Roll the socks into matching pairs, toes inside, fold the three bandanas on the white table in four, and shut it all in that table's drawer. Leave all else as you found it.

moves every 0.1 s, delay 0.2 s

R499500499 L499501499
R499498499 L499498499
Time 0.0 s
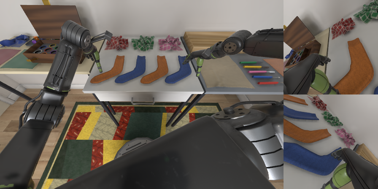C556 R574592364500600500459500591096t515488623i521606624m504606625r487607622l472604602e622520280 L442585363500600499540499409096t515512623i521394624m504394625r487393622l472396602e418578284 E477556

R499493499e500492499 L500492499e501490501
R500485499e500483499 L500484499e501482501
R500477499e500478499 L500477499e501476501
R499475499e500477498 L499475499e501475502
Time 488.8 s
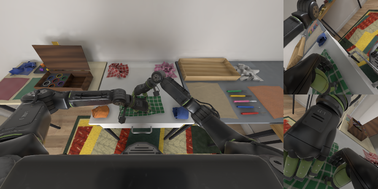C555 R499639340500600493400500500040t515519624i521574626m504575626r488575622l472577609e575604294 L502639316500599516400500500040t515481624i521426625m504426625r487425622l472423609e405580297 E500555

hold
R500500499
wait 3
R501502499 L500502500
R501504499 L500503500
R500505499 L500504499
R500505498 L501504499
R501505498 L500505500i500499501
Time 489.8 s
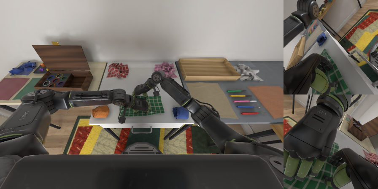C555 R499640340500600493400500500040t515519624i521574626m504575626r488575622l472577609e575604294 L502640317500599516400500500040t515481624i521426625m504426625r487425622l472423609e405580297 E500555

R501505499
Li501498501
Li501497501
hold
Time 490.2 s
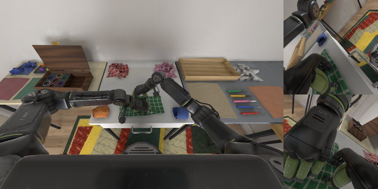C555 R498640340499600493400499500040t515519624i521574626m504574625r488575622l472577609e575604294 L503640317501599516400501500039t515481624i521428625m504426625r487425622l472423609e405580298 E500555

hold
R502505499500500500500t500506500i500494500m500496501r500495500l500496500 Lt500495500i500504500m500505500r500505500l500506500
L499505499500500500500i500505500
Ri500494500r500495500l500496500 L499505499500500499500m500505500r500505500l500506500
R501505498499500500500t500505500i500494500m500495500r500495500l500495500 Lt500496500i500505500m500505500r500505500l500505500
Rt500505500i500494500r500495500l500495500 Li500505500m500505500r500505500l500505500
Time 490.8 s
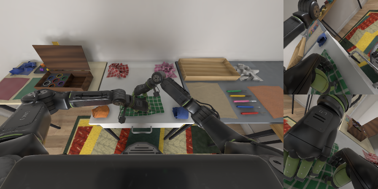C555 R498640340499600494400499500034t515522625i521570626m504571625r488571622l472574609e575604294 L503640317502599516400502500034t515478624i521429625m504429625r487428622l472427609e405580297 E500555

Ri500494500m500496500r500495500l500495500 L500504500t500496500i500505500m500505500r500505500l500505500
Rt500505500i500494500m500496501r500495500l500495500 Lt500495500i500505500m500505500r500506500l500505500
R501506499t500505500i500494500m500496501r500495500l500495500 Lt500495500i500505500m500505500r500505500l500505500
Rt500505500i500493500m500496501r500495500l500494500 L499504499t500495500i500505500m500505500r500506500l500505500
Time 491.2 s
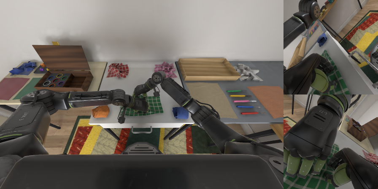C555 R498640340499600493400499500023t515526625i521563626m504566625r488565622l472569609e575604294 L503640317503599516400503500026t515476624i521435625m504435625r487434622l472433609e404580297 E500555

Rt500505499i500493499m500496500r500495500l500494500 Lt501495500i500506500m500505500r500506500l500504500
R501505498t500506499i500493499m500495500r500495500l500494500 Lt501495500i500506500m500505500r500506500l500504500
Rt499505500i500493499m500496500r500495500l500494500 L499505500t500495500i500506500m500505500r500506500l500505500
Rm500496500r500495500l500494500 Lt500495500i500506500m500506500r500506500
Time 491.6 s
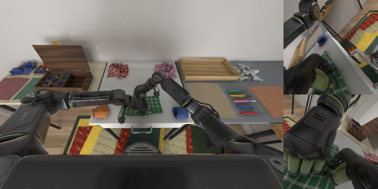C555 R498640340498600493400498500012t516531625i521556626m504560625r488559622l472562609e575604294 L503640317503599516400503500015t515470625i521440626m504441626r487441622l472439609e404580297 E500555

Rt500505500i500494499m500496501r500495500l501494500 L498505499t500494500i500506500m500506500r500506500l501505500
R501506499t500506500m500496501r500495500l501494500 Lt500494500i500506499m500506500r500506500l501505500
R501506499t500507499m500496500r500495500l501495500 Lt500494499i500507498m500506499l500505500
Rt500502499m500495500r500495500 Lt500493499l500505500
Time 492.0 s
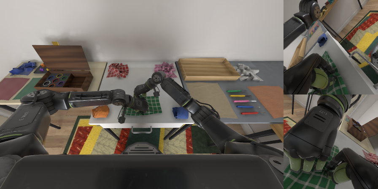C555 R498640340499600493400499500004t515534625i521551626m504555625r488553622l472554610e575604294 L503640317503599516400503500003t515465625i521447626m504447626r487449622l472445609e404580297 E500555

R501506499m500495500 Lt501493498m500503498
Rm500495500 Lt501487495i500508497m501504497
Rt500511497i499495498m500500499 Lt502480493i499512496m501506497
Rt501518495i499492497m500500498 L499505499t502479492i499512495
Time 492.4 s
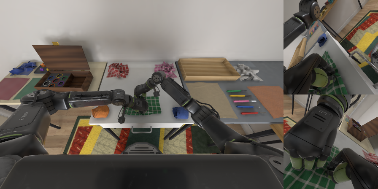C555 R498640340498600493400498500001t515534625i522549625m504550625r488547622l473549610e575604294 L503640317503599516400503500000t515463625i521449626m504450626r487453622l472451609e404580297 E500555

Rt502523493i498490496m500498498 Lm500507497
Rm500497498
hold
R501505499
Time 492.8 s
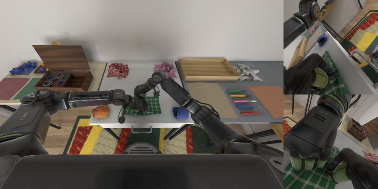C555 R498640340499600493400499500000t515535625i521549625m504551625r488547622l473549610e575604294 L503640317503599516400503500000t515463625i522450625m504450626r487453622l472451609e404580297 E500555

hold
R501504499 L499503499500500501500
R502501500500500499500 L499500498499499503500
R503497500 L499496498499499504500i498511496
R502493500 L500492498t501480493i498510496
R501488499 L500488498t501486496i498507498m501505498
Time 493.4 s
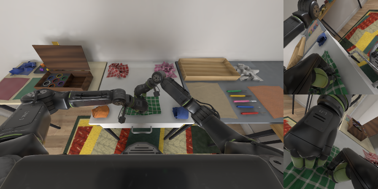C555 R499639340500600493400500500000t514536625i519549625m504551625r488547622l473549610e575604294 L502640317500599515400500499000t515463625i522450625m503450626r487453622l472451609e405580297 E500555

R499485499 L499485498t501489497i499507498m501504498
R498483500 L498483498
R497481500 L498482498
R497482500 L497482499
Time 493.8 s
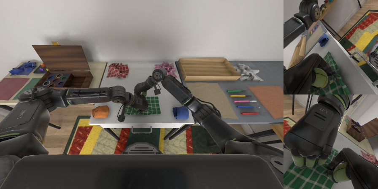C555 R499634340500600493400500500000t514536625i519549625m504551625r488547622l473549610e576603295 L502634317499599515400499499000t515463625i521449626m503450626r487453622l472451609e405577298 E500555

R497485500 L497485499t501488496
R497489499 L497490498
Lt501486496i498508497m501506497
Lt501484495i498510496
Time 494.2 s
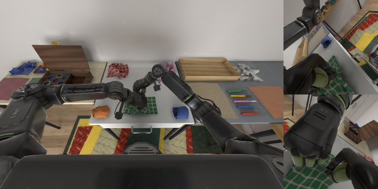C555 R498627340500600493400500500000t514536625i519549625m504551625r488547622l473549610e575600297 L500627317499599515400499499000t515463625i522449626m504449627r487453622l472451609e403574299 E500555

Lt501483494
Lt502481493i499512495m501507496
R500497500 L500498499t502480492i499513495
R498490499500499499500 L499491498
R496483498 L497484497500500499500
